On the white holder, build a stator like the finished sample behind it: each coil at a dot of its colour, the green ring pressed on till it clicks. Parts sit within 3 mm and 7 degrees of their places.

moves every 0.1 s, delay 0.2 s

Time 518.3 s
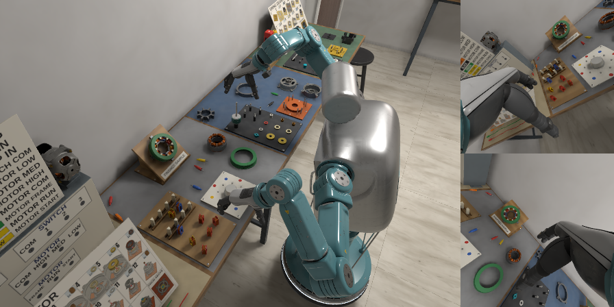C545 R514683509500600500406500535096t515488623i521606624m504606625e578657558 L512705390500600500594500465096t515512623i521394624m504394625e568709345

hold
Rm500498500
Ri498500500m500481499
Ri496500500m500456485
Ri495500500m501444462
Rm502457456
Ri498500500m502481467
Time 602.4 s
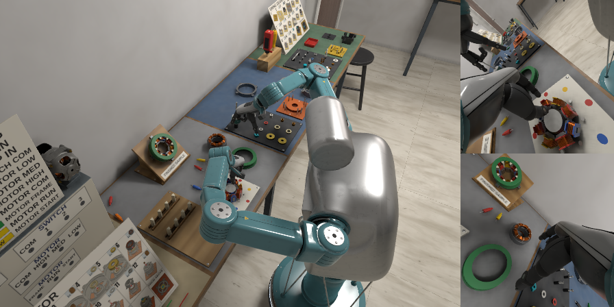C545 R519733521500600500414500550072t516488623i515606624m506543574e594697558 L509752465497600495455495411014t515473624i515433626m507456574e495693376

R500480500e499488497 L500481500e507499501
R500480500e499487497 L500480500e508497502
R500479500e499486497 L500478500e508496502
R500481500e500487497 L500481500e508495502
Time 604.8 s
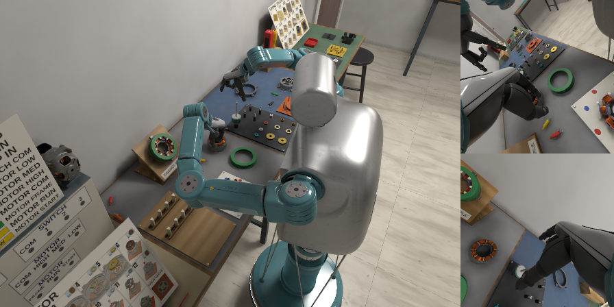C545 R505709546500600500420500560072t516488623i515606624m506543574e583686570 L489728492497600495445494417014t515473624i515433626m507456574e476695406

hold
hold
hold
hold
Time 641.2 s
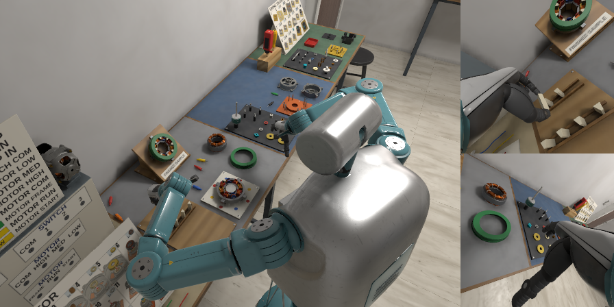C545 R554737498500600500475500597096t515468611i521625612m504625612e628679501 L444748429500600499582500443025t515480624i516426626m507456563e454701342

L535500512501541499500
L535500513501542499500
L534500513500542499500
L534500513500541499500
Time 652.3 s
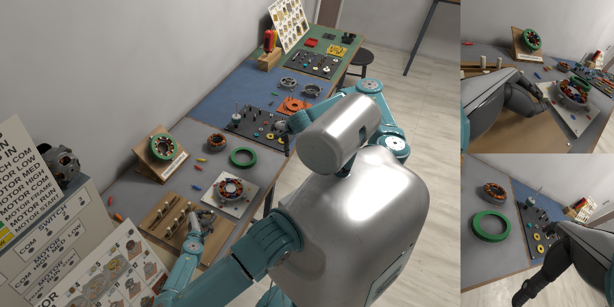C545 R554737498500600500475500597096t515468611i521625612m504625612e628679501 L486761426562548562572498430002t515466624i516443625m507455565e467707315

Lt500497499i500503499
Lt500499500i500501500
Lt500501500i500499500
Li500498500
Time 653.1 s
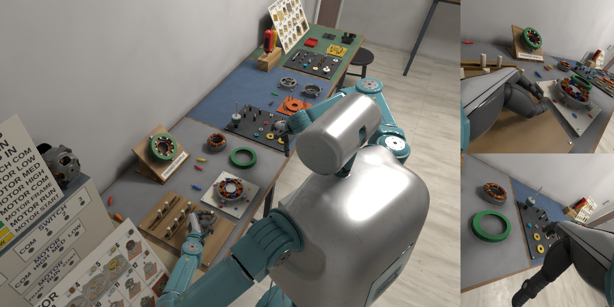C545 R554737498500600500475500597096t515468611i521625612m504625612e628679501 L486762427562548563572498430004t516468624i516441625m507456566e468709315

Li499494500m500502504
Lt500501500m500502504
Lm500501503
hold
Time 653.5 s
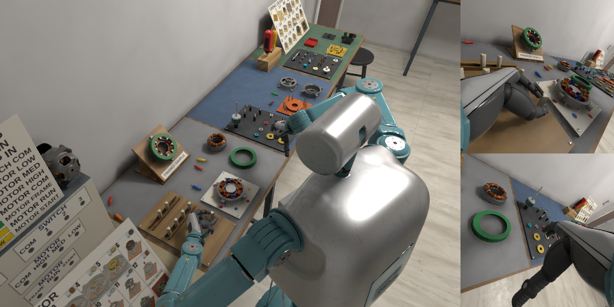C545 R554737498500600500475500597096t515468611i521625612m504625612e628679501 L486762427562548563572499430012t515473624i515434625m507458569e468709315

Lm499499502
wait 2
L500497500m500499502
L500493500
L500490500
L500489500
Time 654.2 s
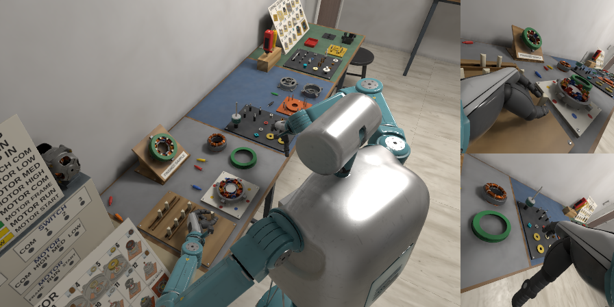C545 R554737498500600500475500597096t515468611i521625612m504625612e628679501 L486761427562548563572498430013t515473624i515433625m506458573e468709315

L501488501499501501500
L501486501498503503500
L500485501497503504500
L500486500496503504500
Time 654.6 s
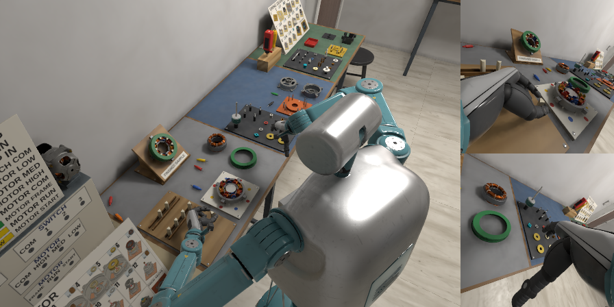C545 R554737498500600500475500597096t515468611i521625612m504625612e628679501 L486757427562548562571499430013t515473624i515433625m506457574e465704315

L500489500494505506500
L500492501493506508500
L500492501493507509500e494485505
L501493501491509511500e495489506
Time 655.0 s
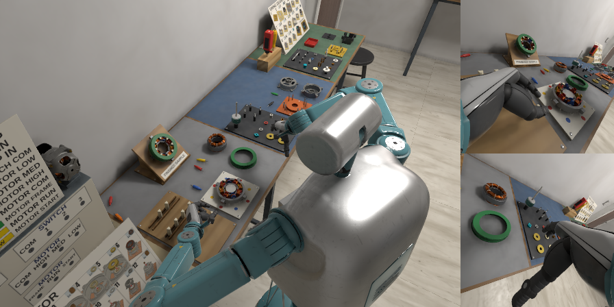C545 R554737498500600500475500597096t515468611i521625612m504625612e628679501 L486752427561556555568499426013t515473624i515433625m506457574e461695318

L502493502490511514500
L503493503489515518500
L504493503488522523500
L505493502488529526500
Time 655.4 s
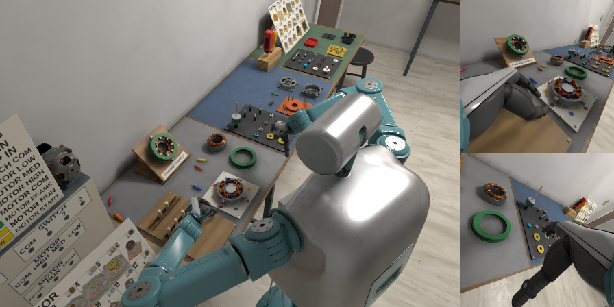C545 R554737498500600500475500597096t515468611i521625612m504625612e628679501 L486749427556572540558500419013t515473624i515433625m506457574e458689321

L505495502491535527500
L504497503494538526500
L503499502498541524500
L503499501502543520500
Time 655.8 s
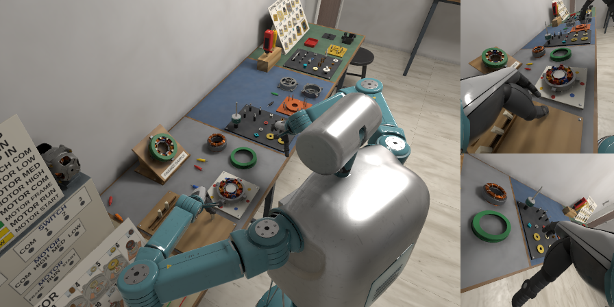C545 R554737498500600500475500597096t515468611i521625612m504625612e628679501 L487747427535593509522501402013t515473624i515433625m506457574e454686331

L502500500504544516500
L501500500505545511500
L501500500504547506500
L501501500502548502500
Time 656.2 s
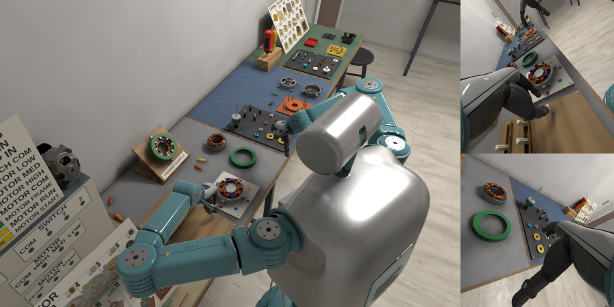C545 R554737498500600500475500597096t515468611i521625612m504625612e628679501 L487747426506600497461500408013t515473624i515433625m506457574e452685339

L500500501501548501500e498504535
L500500501501547500500
L500500500501547500500
L501501500500548500500e504503544
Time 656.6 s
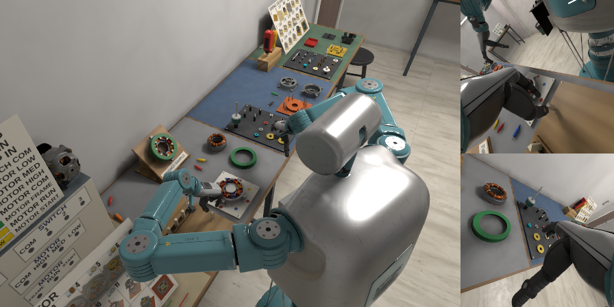C545 R554737498500600500475500597096t515468611i521625612m504625612e628679501 L487747427500600500411500454013t515473624i515433625m506457574e451687350

L500501500500548500500
L500501500500546501500
L500501500500544501500e509494538
L500501500500538501500
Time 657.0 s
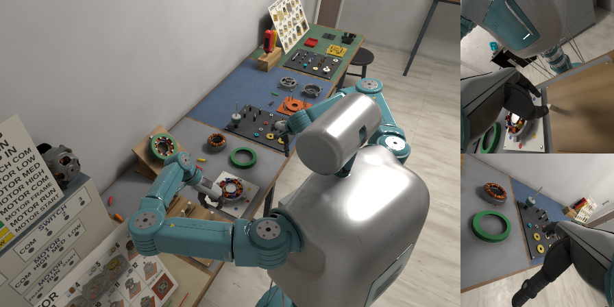C545 R554737498500600500475500597096t515468611i521625612m504625612e628679501 L487747427501600501403501523013t515473624i515433625m506457574e452688367

L499500501500527501500
L499500500500516501500
L500500500500508501500
hold
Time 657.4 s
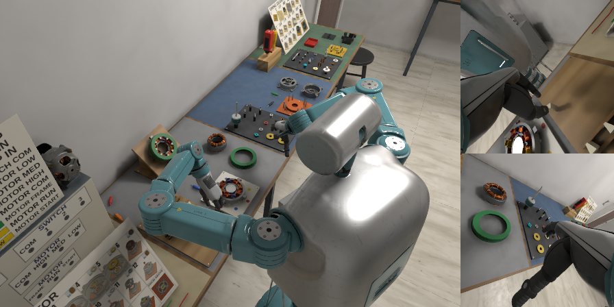C545 R554737498500600500475500597096t515468611i521625612m504625612e628679501 L487747427501600500428500570013t515473624i515433625m506457574e456687380

hold
hold
hold
L499505500i500501500
L498511501
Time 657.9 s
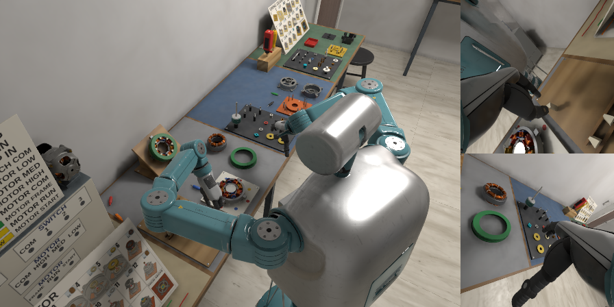C545 R554737498500600500475500597096t515468611i521625612m504625612e628679501 L487747427500600500434500575013t515473624i515433625m506457574e457687382

L498517501e502505503
L499519500t500498500i500503500
L500515500t500495500i500505500
L500510500i500505500
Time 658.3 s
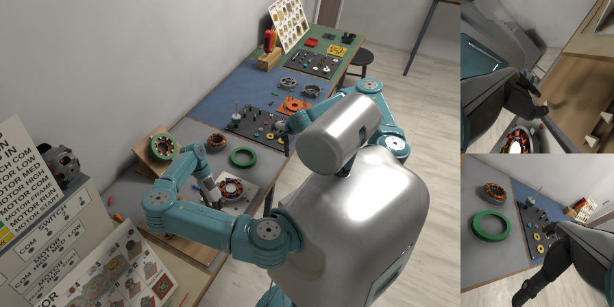C545 R554737498500600500475500597096t515468611i521625612m504625612e628679501 L487752427500600500433500575013t515473624i515433625m506457574e457689382

Lt500496500i501505500
Lt500496500i501505500
Lt500496500i501505500
Lt500496500i500505500
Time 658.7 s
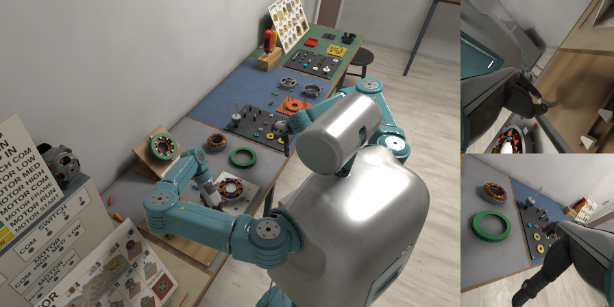C545 R554737498500600500475500597096t515468611i521625612m504625612e628679501 L487756427500600500433500575006t515469624i516439626m506457574e457691383

Lt500498500i500504500
Lt500497499i500505498
Lt500492497i501509496m500500497
Lt501488496i502511495
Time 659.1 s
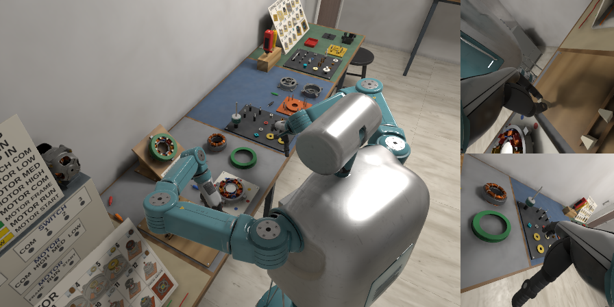C545 R554737498500600500475500597096t515468611i521625612m504625612e628679501 L487756427500600500433500575002t515466625i516442626m506457574e457691382

L500499500i502510496m500500497
L500489500t501488496m500500497
L501478501m500500497
L507470506m500500497
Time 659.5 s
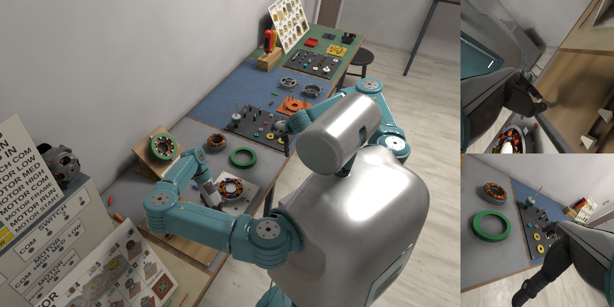C545 R554737498500600500475500597096t515468611i521625612m504625612e628679501 L487756427500600500433500575000t515465624i516444625m506457571e457691382

L515468513499501500500e505484515
L530479526499503500500i501511496m500500497e515489532
L543492536500504500500e525498544
L545498537500504500500e529502544
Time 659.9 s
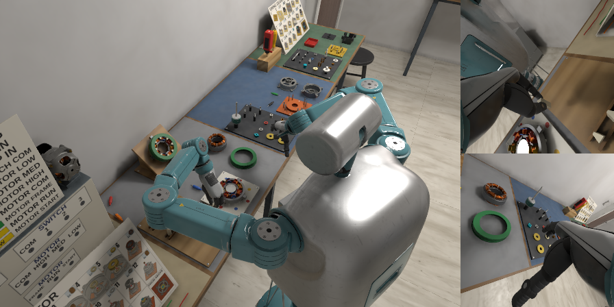C545 R554737498500600500475500597096t515468611i521625612m504625612e628679501 L490745430500600500434500575000t515465624i516443625m506456568e458685385

L538500532500503500500m500500497e528502537
L525501522500502500500
L515502512
L506502505501501500500m500499498
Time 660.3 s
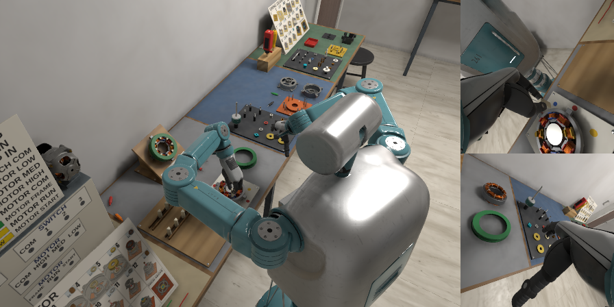C545 R554737498500600500475500597096t515468611i521625612m504625612e628679501 L507742444500600499438500579000t515465624i516443625m506456566e469685403

hold
L500500500
hold
hold
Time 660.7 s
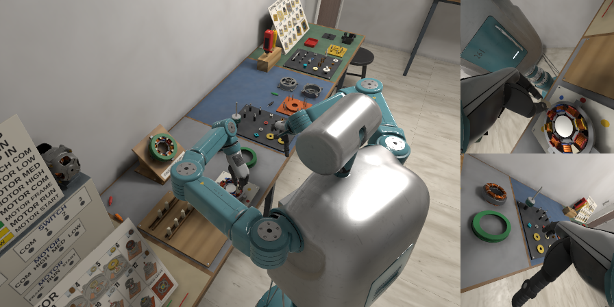C545 R554737498500600500475500597096t515468611i521625612m504625612e628679501 L511743448500600500439500580000t515465624i516443625m507455562e473686406

hold
L499504500
L499509500
L500511500
L500510500
L498506502
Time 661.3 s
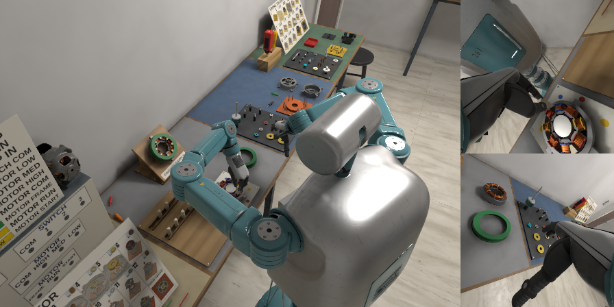C545 R554737498500600500475500597096t515468611i521625612m504625612e628679501 L511745448500600500439500579000t515465624i516443625m507455562e473687406

L497504504
L498504503
L499506501
L499509500499500499500
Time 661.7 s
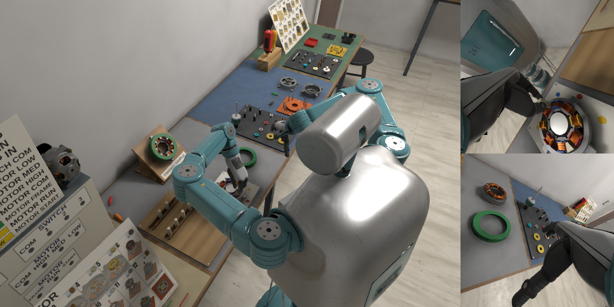C545 R554737498500600500475500597096t515468611i521625612m504625612e628679501 L510748449500600500439500579000t515465624i516443625m507455562e474689407

L500512500
L500513501498500499500
L500512501498500498500t501492498i501508498
L500508500t500497499i500503499
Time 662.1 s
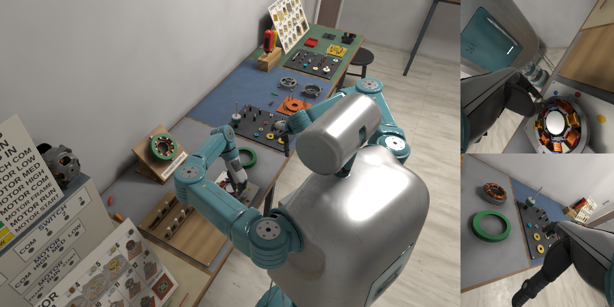C545 R554737498500600500475500597096t515468611i521625612m504625612e628679501 L510752449501600499439502579000t515465624i516443625m507455562e474691407

L500504500t500501500i500499500
L500502500500500500500t500501500
Lt500502500i500498500
Lt501502500i500498500
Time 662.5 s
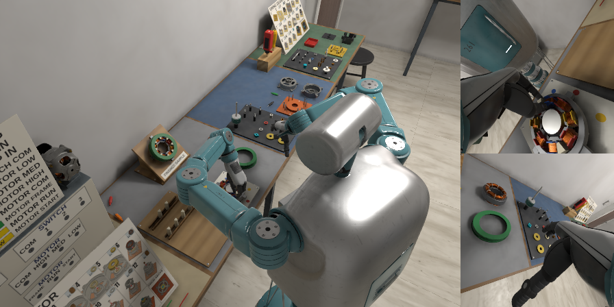C545 R554737498500600500475500597096t515468611i521625612m504625612e628679501 L510755449502600497439504579003t515466624i516442625m507455562e476693408

Lt500506500i499493500m500500502
hold
Lt500505500m500500505
Lt501502500m500503506
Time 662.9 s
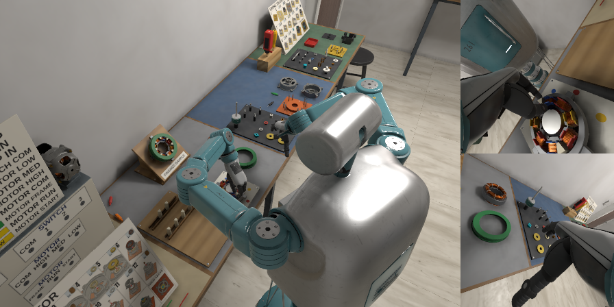C545 R554737498500600500475500597096t515468611i521625612m504625612e628679501 L510755449503600497439504579008t515470624i516438625m507455563e476694408

L499499500i500499500m500501507
L498491500m500500505e498492500
L494482498500499500500m500499504e494487497
L481480492500497500500e485487488
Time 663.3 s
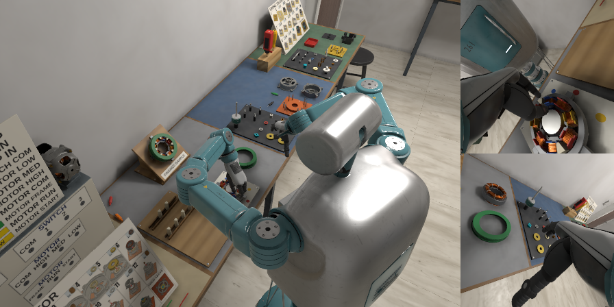C545 R554737498500600500475500597096t515468611i521625612m504625612e628679501 L510755449503600497439504579012t515473624i515434626m507457570e476694408

L465484485500494500500m500500502e476490476
L448491478501491501500e470492466
L438497473501489501500e469494458
L435500472501488501500e474496459
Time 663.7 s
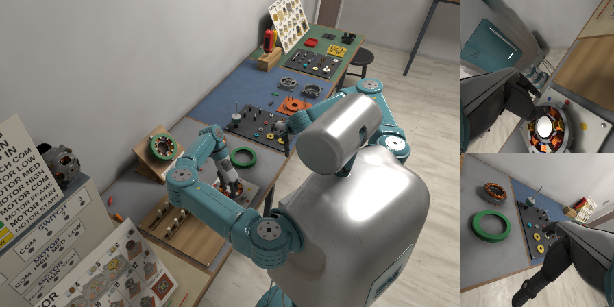C545 R554737498500600500475500597096t515468611i521625612m504625612e628679501 L499747444502600497434503575013t515473624i515434626m507457573e470688402

L437500473501488501500e479497463
L446500477500490501500e486497471
L456500481500492501500
L470500488500495501500
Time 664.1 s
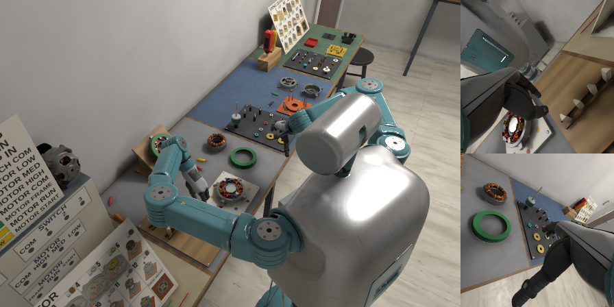C545 R554737498500600500475500597096t515468611i521625612m504625612e628679501 L472747433501600500422501563013t516473624i515434626m507457574e458686385

L482500492500497501500
L492500497
hold
hold
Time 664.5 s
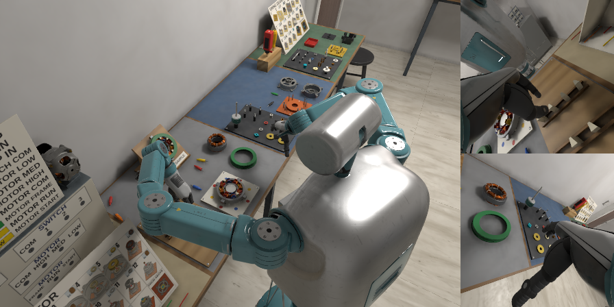C545 R554737498500600500475500597096t515468611i521625612m504625612e628679501 L460747428501600500418501557013t516473624i515434626m507457574e455686379

hold
L500500500
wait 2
L500504500500495500500
L499508500500491500500
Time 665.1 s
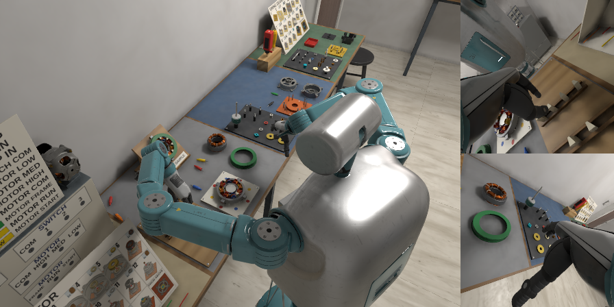C545 R554737498500600500475500597096t515468611i521625612m504625612e628679501 L460747428500600500418500557013t516473624i515434626m507457574e455686379

L499515500500491500500
L499519501500493500500t500499501i500503500
L500517500500496500500t499496500i500505500
L500511500i500505500
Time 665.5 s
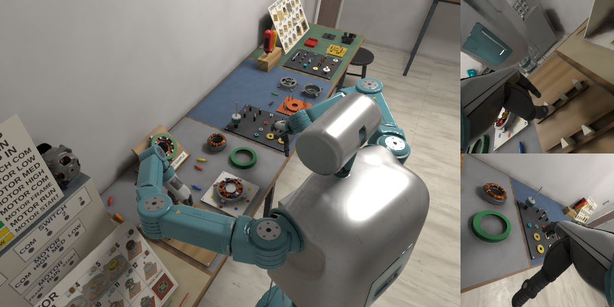C545 R554737498500600500475500597096t515468611i521625612m504625612e628679501 L460752428500600500412500548013t516473624i515434626m507457574e455688378

L500506500t500495500i501506500
L500502500t500496500i501506500
Lt500496500i500506500
Lt500496500i500506500
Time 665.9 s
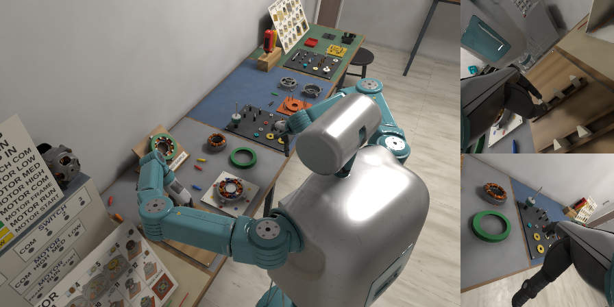C545 R554737498500600500475500597096t515468611i521625612m504625612e628679501 L460756428500600500411500546005t515468624i516440626m507457574e456691378

Lt500499500i500503499
Lt501494498i501507497m500500499
Lt501490496i502510495m500500497
Lt501488496i502511496
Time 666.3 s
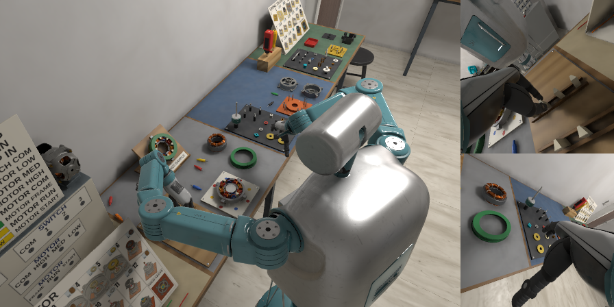C545 R554737498500600500475500597096t515468611i521625612m504625612e628679501 L460756428500600500411500546002t515467625i516444626m507457574e455691378

L500498500t501488496m500500497
L500490500m500500497
L501480501500499500500t501489497i502511496m500500497e498487497
L505471502500493500500m500500497
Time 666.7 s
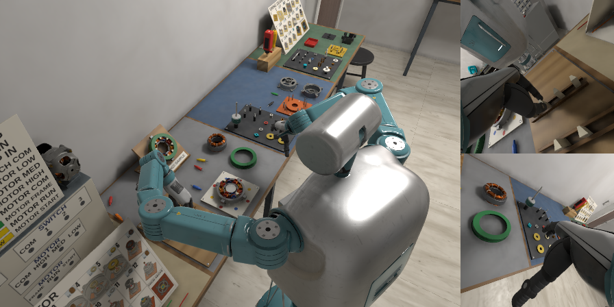C545 R554737498500600500475500597096t515468611i521625612m504625612e628679501 L460755428500600500411500546000t515466624i516444625m507456570e455691378

L511469504500485500500
L522479509500471500500m500500497
L532491514500459500500e493496473
L537497516500452499500e494497468
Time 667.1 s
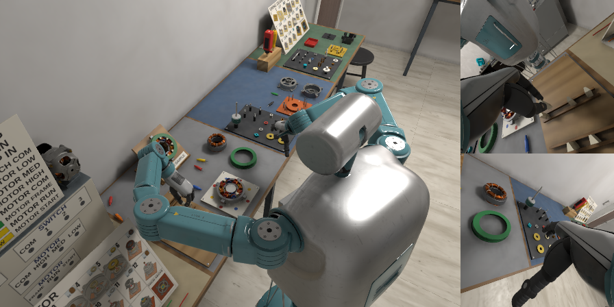C545 R554737498500600500475500597096t515468611i521625612m504625612e628679501 L463744430499600500405499531000t515466624i517444625m507456567e454685374

L538499516500450499500m500499498e495497469
L537500515500452499500e496496472
L534501514501455499500e498490482
L530500513501460499500e499486489
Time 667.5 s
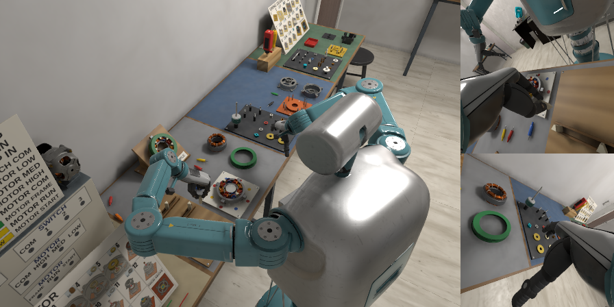C545 R554737498500600500475500597096t515468611i521625612m504625612e628679501 L479742436499600499407499463001t515466624i517444625m507456564e451684363

L527499511501465500500
L525501510501469500500
L525501510501470499500e500500507
L525500509501469499500e501512512
